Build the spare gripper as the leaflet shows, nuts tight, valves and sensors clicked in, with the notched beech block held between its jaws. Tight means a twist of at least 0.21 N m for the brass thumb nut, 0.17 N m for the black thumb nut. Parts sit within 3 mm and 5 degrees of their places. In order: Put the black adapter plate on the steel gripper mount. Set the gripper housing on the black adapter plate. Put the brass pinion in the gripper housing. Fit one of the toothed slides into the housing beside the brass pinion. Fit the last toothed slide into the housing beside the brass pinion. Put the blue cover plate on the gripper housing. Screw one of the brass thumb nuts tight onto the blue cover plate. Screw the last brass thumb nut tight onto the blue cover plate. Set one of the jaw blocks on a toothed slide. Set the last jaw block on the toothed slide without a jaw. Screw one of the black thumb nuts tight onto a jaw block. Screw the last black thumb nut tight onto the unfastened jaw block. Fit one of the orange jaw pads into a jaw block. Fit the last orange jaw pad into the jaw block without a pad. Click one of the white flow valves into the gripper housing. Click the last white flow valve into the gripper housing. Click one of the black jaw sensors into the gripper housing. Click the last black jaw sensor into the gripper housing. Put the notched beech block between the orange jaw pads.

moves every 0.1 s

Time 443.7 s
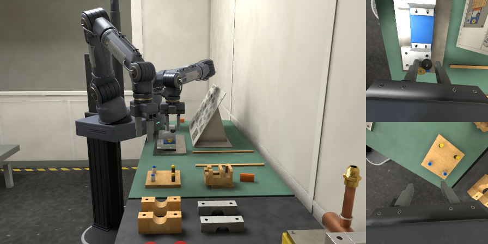C514 R463575494500600500564500423062e414472537 L486587572501600500600499499036e527521637

L500472501
L500477501
L500487501
hold
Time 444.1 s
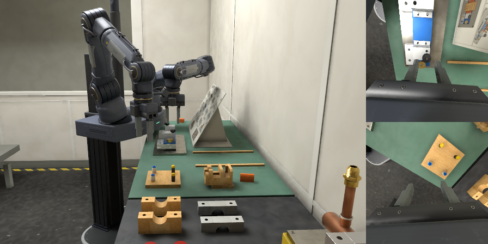C514 R463574494500600500564500423062e414472538 L486579572501600500600499499036e526516638

hold
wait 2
B500499501
B499495507
B497486520
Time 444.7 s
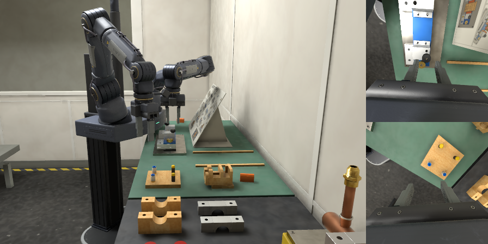C514 R464574494500600500565500424062e414472537 L486580572501600500600499500036e526516638

B495474536
B494464549
B493455561
B493450568
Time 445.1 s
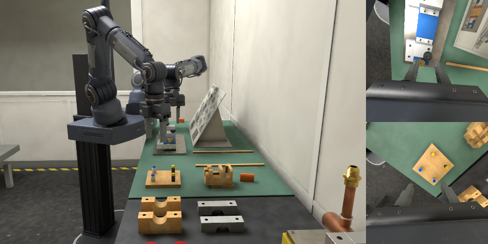C514 R473574490500600500574500432062e419472527 L485579571501600500599499512036e516516642

B493446575
B493444578
B492446576
B492448572
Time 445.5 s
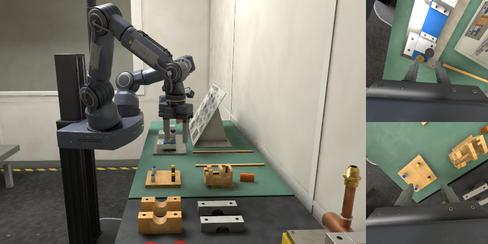C514 R493575487500600500588500452062e430472511 L486580568501600501593499536036e500516644

B493453564
B494460555
B495470542
B497481527
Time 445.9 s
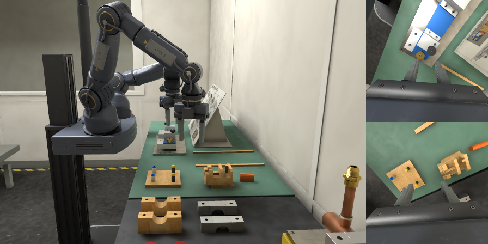C514 R504575487500600500593500464062e440472501 L486580566500600501588499548036e488516644

B499492512
hold
hold
hold
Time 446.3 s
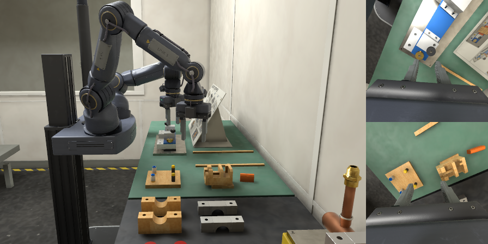C514 R506574488500600500594500466062e442472500 L486580567500600501587499550036e487516644

hold
hold
hold
hold
R509503501500499500500 L500499510500493500500
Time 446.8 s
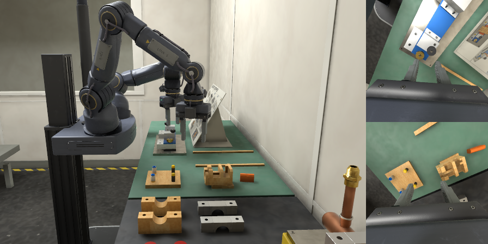C514 R506574487500600500594500466062e442472500 L486580566500600501587499550036e487516644

R521508501500497500500 L501498520500484500500
R535513501500495500500 L502498532500474500500
R545517501500494500500 L503497539500468500500e490491537
R552520501500493500500 L503497545500463500500e486490542
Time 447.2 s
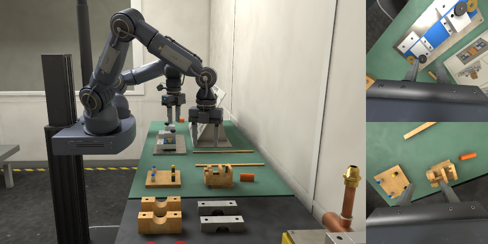C514 R517578487500600500596500471062e453479498 L487579575500600501571499571036e484513655

R556521502499493499510 L503497547500461500500e482488544
R555520501499493499500 L503497549500460500500e478485543
R551519501500493499500 L503497547500461500500e476486541
R543516500500494499500 L503497547500461500500e474487538
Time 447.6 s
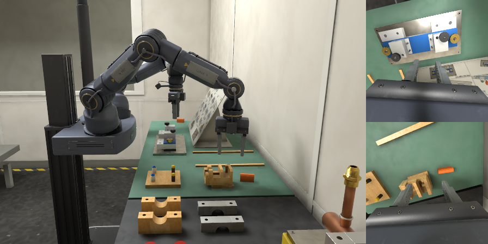C514 R542588487500600500598500481072e471496499 L489578596500600500517500599036e476507672

R536514500500495499500 L503497548500460500500e471487537
R527509500499497499500 L503497548500461500500e468486534
R518507501499498499500 L503497548500461500500e466485530
R509503501 L504497548501460500500e465484526
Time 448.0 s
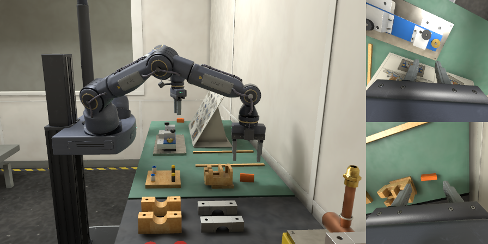C514 R553593487500600500599500486072e480509502 L490577613500600500469500595036e462501687

R503500500500499500500 L504497548501460500500e465485523
L503497547500461500500e465487520
L503497547500461500500
L504497547500461500500
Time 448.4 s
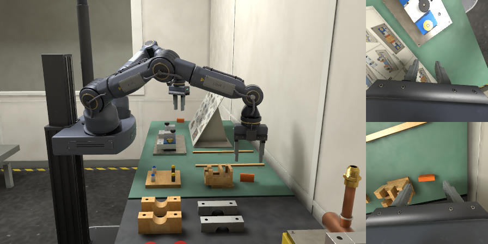C514 R555593487500600500599500488072e481511502 L492576635500600500418500557036e447495695

L504497547500461500500
L503497546500462500500e472489507
L503497544500464500500e477492505
L503498538500468500500e482493503
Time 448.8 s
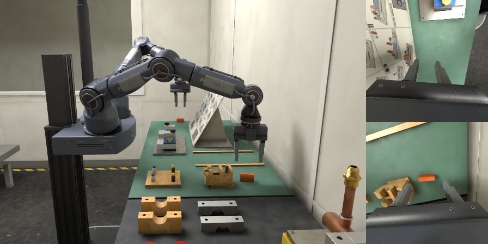C514 R555593487500600500599500487072e481511502 L494575652500600500401500512036e435490698

L502498532501473500500e487494501
L501498524501480500500
L501498517500487500500
L500499508500493500500
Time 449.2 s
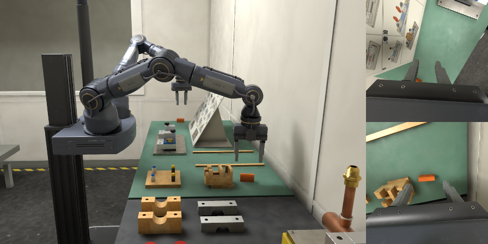C514 R555593487500600500599500487072e481511502 L495575664500600500403500477036e430488698

hold
hold
L499500500
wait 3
L498500499
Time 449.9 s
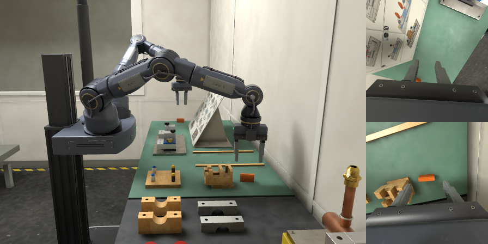C514 R555593487500600500599500487072e481511502 L495575665500600500404500474036e430487698

R498499499
hold
L499499500
hold
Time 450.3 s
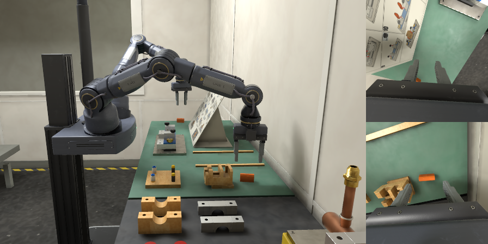C514 R555593487500600500599500487072e481510502 L495575665500600500404500474036e430487698

R499506501
R499517501
R498526501
R498531500
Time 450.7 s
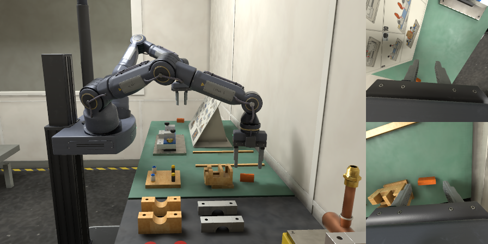C514 R555601487500600500599500487072e482513502 L495575665500600500404500474036e430487698

R498529500
R499523499
R499514500
hold
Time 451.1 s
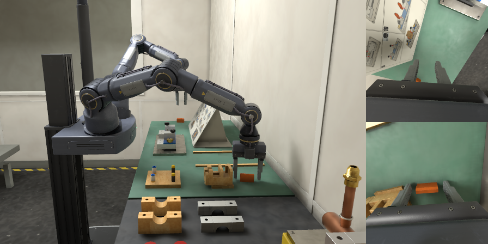C514 R554610487500600500599500487072e484519501 L495575665500600500404500474036e430487698

hold
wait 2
R499499500500500500460
R499499500500500500460
R499499500500500500460
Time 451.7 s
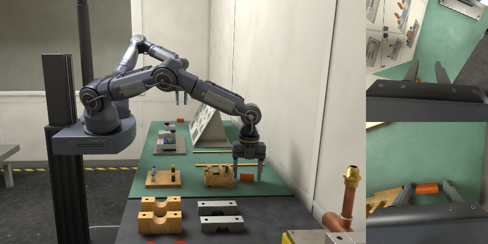C514 R554610487500600500599500487068e484519501 L495575665500600500404500474036e430487698

hold
R499499500500500499460
R499499500500500499460
R499499500500500500490
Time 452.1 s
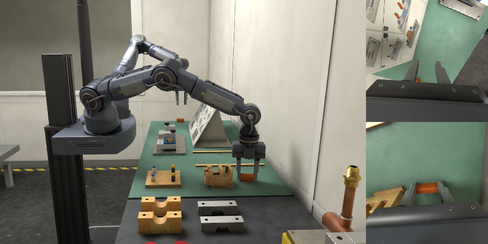C514 R554610487500600500599500487047e484518501 L495575665500600500404500474036e430487698

R499500500500500500490
R499500500500500500490
hold
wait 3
R499487500
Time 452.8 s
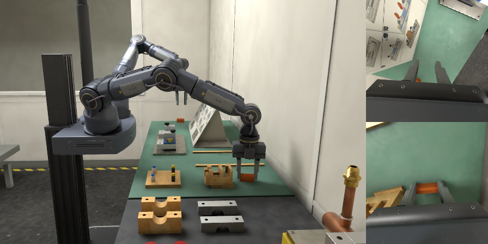C514 R554610487500600500599500487047e484519501 L495575665500600500404500474036e430487698

R499473500
R499456501
R497446502
R491442510
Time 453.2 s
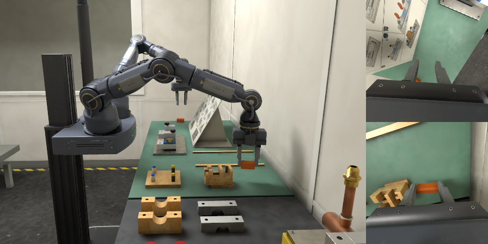C514 R554597487500600500599500487047e481510502 L495575665500600500404500474036e430487698

R483446521500499500500
R472466536500498500500
R464484546501497501500
R459496552501497501500
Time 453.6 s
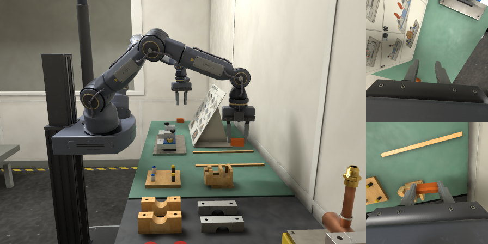C514 R544579501500600500599499490047e471491505 L495575665500600500404500474036e430487698

R458499553
R458500553500498500500
R459499552500497500500
R458499553500497500500
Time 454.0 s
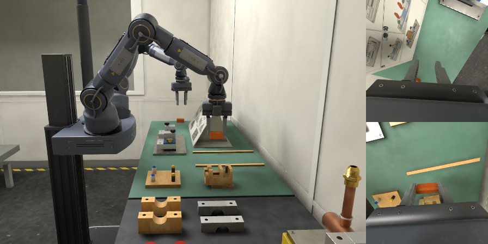C514 R528579522501600500600499493047e462479510 L495575665500600500404500474036e430487698

R458499553500497501500
R459499552
R459500553501497500500
R459500553501497500500
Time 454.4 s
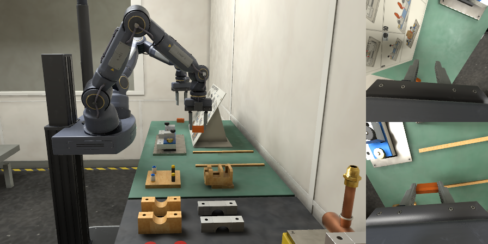C514 R511579544501600500600499497047e455472517 L495575665500600500404500474036e430487698

R459499552
R459499551500498500500
R460500550500497500500
R461501550501497501500
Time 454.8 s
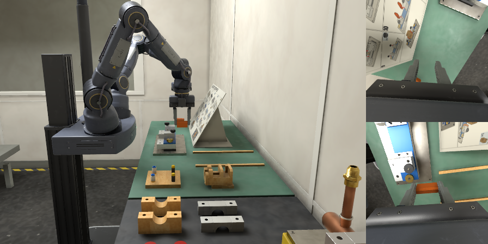C514 R494579566501600499600499500047e452468525 L495575665500600500404500474036e430487698

R463504548501497501500
R471513536
R479522524500499500500
R489523512
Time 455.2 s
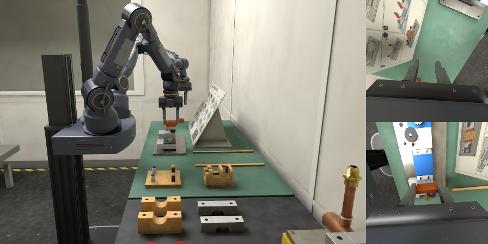C514 R482584581500600500600500503047e454469536 L495575665500600500404500474036e430488698

R496519504
R499511499
hold
hold
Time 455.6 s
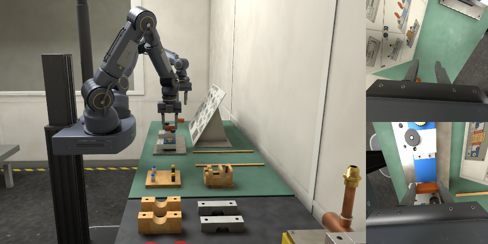C514 R481590583500600500600500503047e457470539 L495575665500600500404500474036e430487698

L499499499
hold
hold
hold
R499500498
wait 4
R499500498
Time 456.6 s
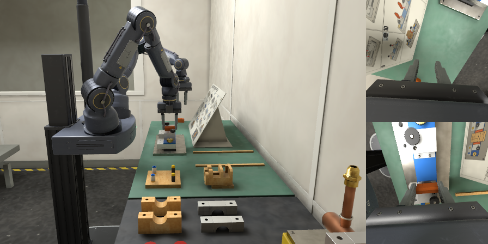C514 R481590582500600500600500503047e457470539 L495575665500600500404500474036e430488698

R499501497
R499502496
R499502497
R499503498
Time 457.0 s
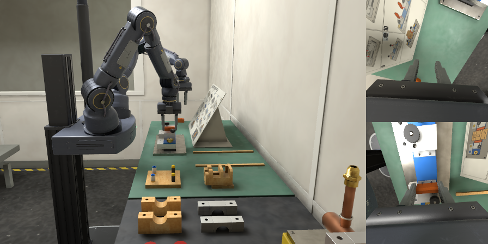C514 R481591581500600500600500503047e457471539 L495575665500600500404500474036e430488698

R499504499
R499505499
R499504499499500500500
R499504499
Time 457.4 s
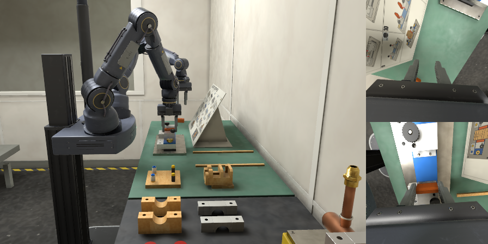C514 R481593581500600499600500503047e458471540 L495575665500600500404500474036e430488698

R499504499500500500500
R499505499
R499504499
R499504499
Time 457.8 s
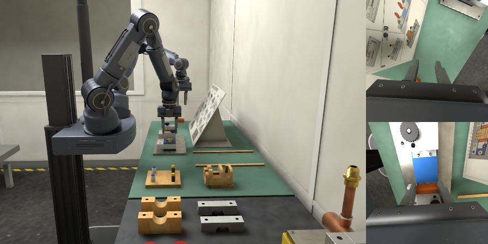C514 R481595581500600499600500503047e460472541 L495575665500600500404500474036e430488698

R499503499
hold
hold
R499500499500500500514
R499500499500500500512
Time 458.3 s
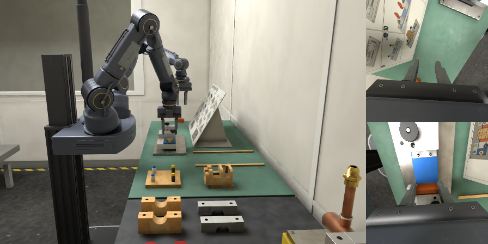C514 R481595581500600499600500503047e460473542 L495575665500600500404500474036e430488698

hold
hold
hold
hold
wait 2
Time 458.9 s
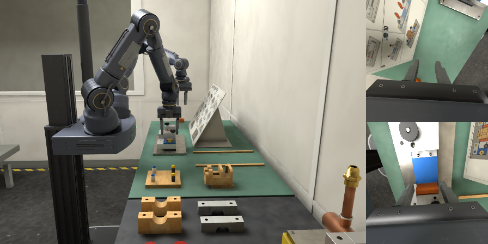C514 R481595581500600499600500503059e460473542 L495575665500600500404500474036e430488698

R499488499 L498504511500504500500
R500475498 L498510525500510500535
R502467491500501500500 L497517541500516499500
R505466481500502500500 L497522552500520499500e486521520
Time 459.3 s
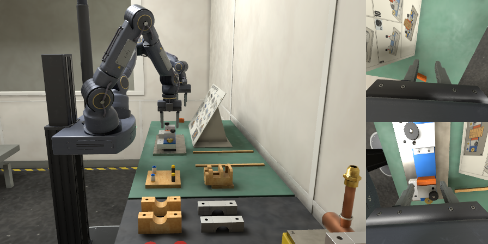C514 R482586579500600499600500502059e455469536 L494580677500600500401500489043e428490701

R510473464500504500500 L496525558500522500500e486526522
R515481448500505500500 L497526559500522500500e488527521
R518488438500506500500 L497523552501520500500e490524517
R518491437500506500500 L497518542501517499500
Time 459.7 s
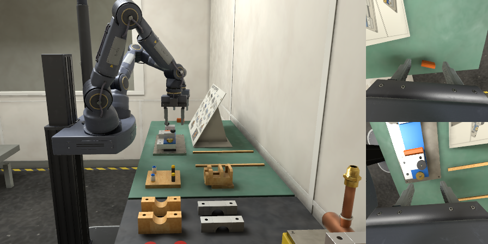C514 R489578558500600500600500495059e446466522 L493590700500600499402500519071e422501710

R517491437500506500500 L498512530501512499500
R518490437500506500500 L498508521501508499500
R518490438500506500500 L499504510501505500500
R517492441500506500500
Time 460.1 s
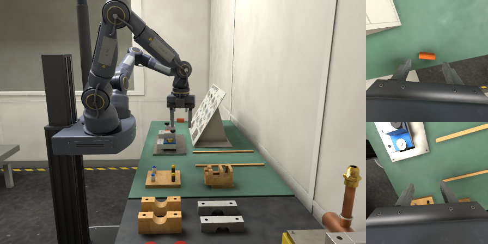C514 R495575536500600500599500487059e440466512 L493594708500600500404500529071e421505712

R514493449500505500500
R511495457500504499500
R507500472 L499499500
R504505483499501500500 L499499500
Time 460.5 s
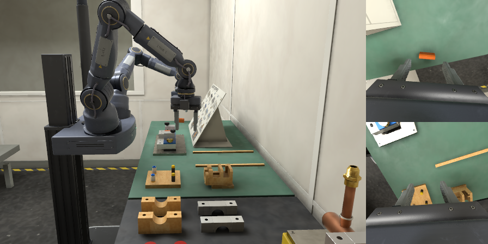C514 R501574518500600501598500482059e438467508 L493594708500600500404500529071e421505712

R502505492
hold
R499500499
hold
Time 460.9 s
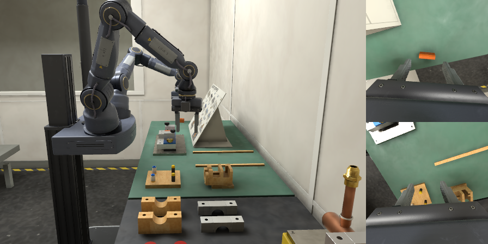C514 R501575517500600500598500482059e440468508 L493594708500600500404500529071e421505712

hold
hold
hold
L499498499
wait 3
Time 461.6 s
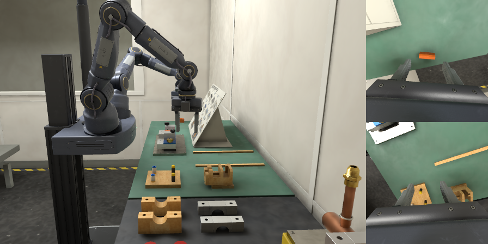C514 R501575517500600500598500482059e440467508 L493593707500600500404500529071e421505712

L499511499
L499523498
L499530498
L499529499e506520507
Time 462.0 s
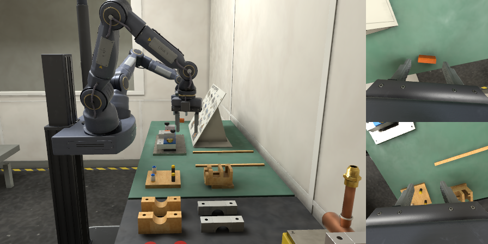C514 R501575517500600500598500482059e440468508 L493600707500600500404500529071e423509714

L499525499
L499520499
L499509499
hold
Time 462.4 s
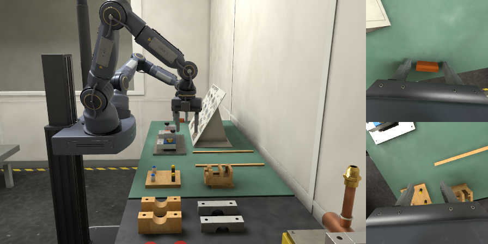C514 R501575517500600500598500482059e440467508 L493610707500600500404500529071e424514716

L499499500
hold
L499499500500500500460
L499499500500500500460
L499499500500500500460
hold
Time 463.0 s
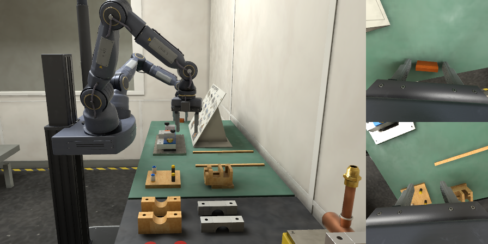C514 R501575517500600500598500482059e440467508 L493610707500600500404500529065e424514716

L499499499500500500460
L499499499500500500460
L499499499500500500490
L499499499500500500490
L499499499500500500490
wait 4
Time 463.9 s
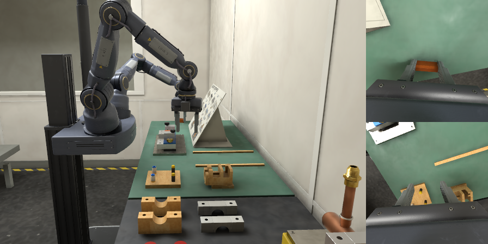C514 R501575517500600500598500482059e440467508 L493610707500600500404500529047e424514716

L499486500
L499472500
L499454499
L499444496e489471489
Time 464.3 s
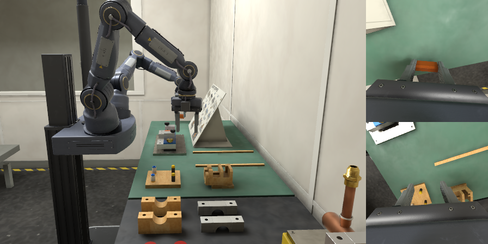C514 R501575517500600500598500482059e440467508 L493600707500600500404500529047e422508714

L498441483500499500500e489468486
L496450467500497500500e493468484
L494468450500496500500e500472483
L492485437500495500500e507479485
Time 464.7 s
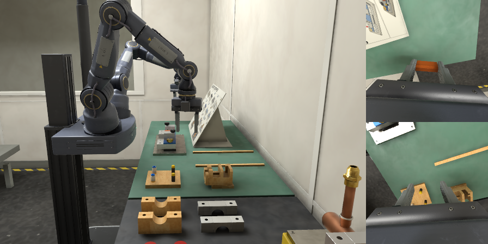C514 R501575517500600500598500482059e440467508 L492580696500600500403500526047e419495707

L492497431499495500500e513486487
L492499432499494500500e518489487
L492500431499494500500e523492487
L492499431500494500500e528494486
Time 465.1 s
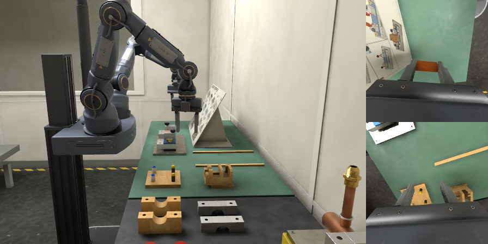C514 R501575517500600500598500482059e440468508 L489579668500600500402500518047e425489701

L492499431499495500500e533497485
L492500431499495500500e537500483
L491500430499494500500e542502480
L491499431500494500500e545503475
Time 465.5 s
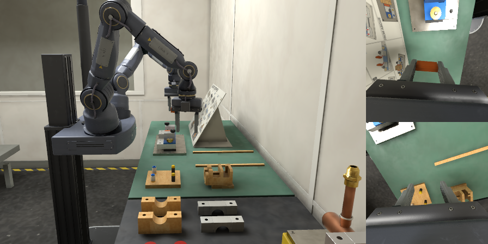C514 R501575517500600500598500482059e440468508 L486579639500600500401500510047e440489694

L492499432499494500500e546504470
L492500431499494500500e548506463
L492501433500494500500e546506458
L492503437500495500500e542508455
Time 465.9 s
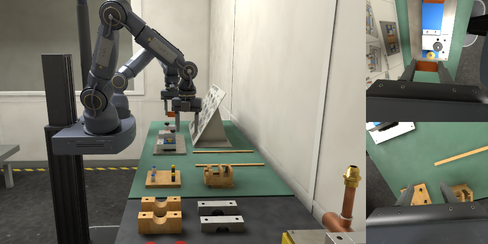C514 R501575517500600500598500482059e440467508 L483580612500600501400500502047e460490679

L494512450499496500500
L495521465499497500500
R499499501 L497523483
L499520494
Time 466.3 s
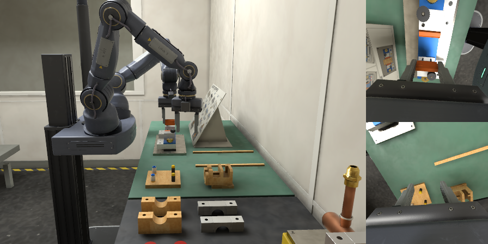C514 R501575516500600500598500482059e440468508 L481587596500600501400500498047e471495666

L499512500
hold
hold
hold
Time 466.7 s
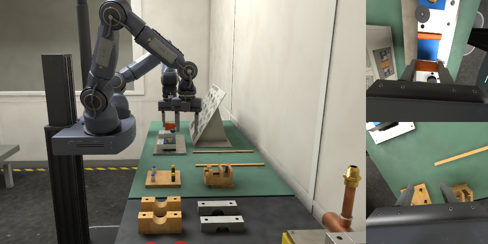C514 R501575516500600500598500482059e440468508 L481590596500600500400500498047e472496665

hold
hold
hold
L500500501
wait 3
L498499501
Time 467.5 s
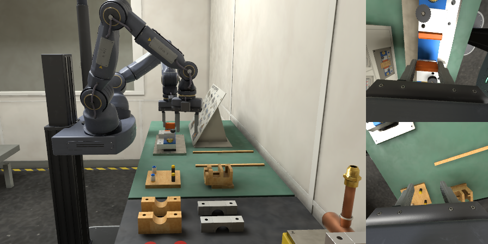C514 R501575516500600500598500482059e440468508 L481590596500600500400500498047e472496665

L498500503
L499501504
L499502504
L499502503
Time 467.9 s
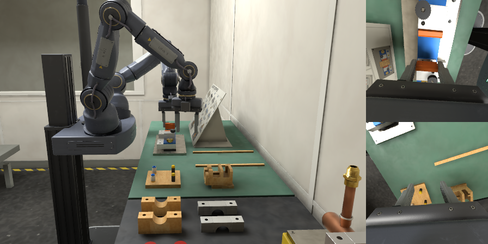C514 R501575516500600500598500482059e440468508 L481591597500600500400500498047e472496666

L498503502
L498504501
L499504501
L499504501
